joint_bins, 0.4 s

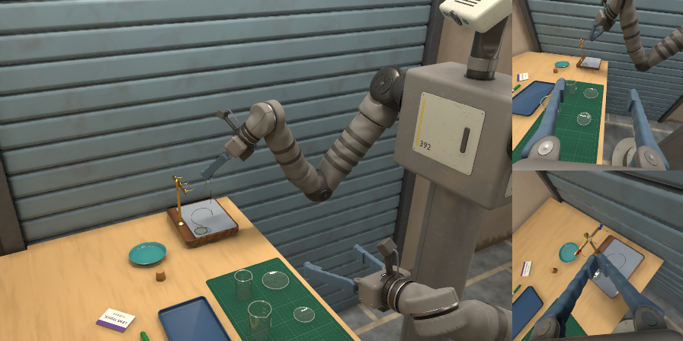R joints 26 13 4 123 109 145 -26, 557 -417 998, 54 -43 -72, -70 -71 -10, 0. L joints 21 36 -21 107 -94 77 -87, 480 68 980, 6 -97 -22, -100 -4 -7, 124. Camera 1010 657 1581, -45 -78 -44, -87 50 0

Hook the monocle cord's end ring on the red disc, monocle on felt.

134 137 121 123 130 141 108 0 128 128 128 128 128 128 128 255
